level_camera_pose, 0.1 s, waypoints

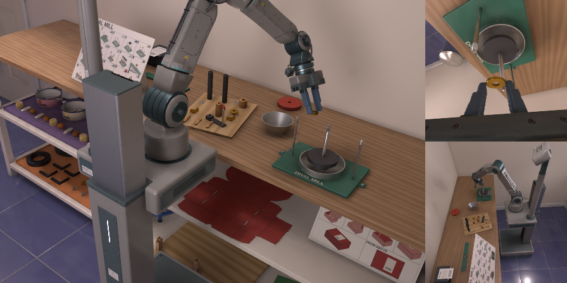R 366 718 1360, 29 84 -47, 84 1 54, 31. Base. Camera 929, 2 53 85, 100 -4 0
R591679590529584453584501554031 B500500500

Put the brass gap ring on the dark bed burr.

R600678582525583451589501546000
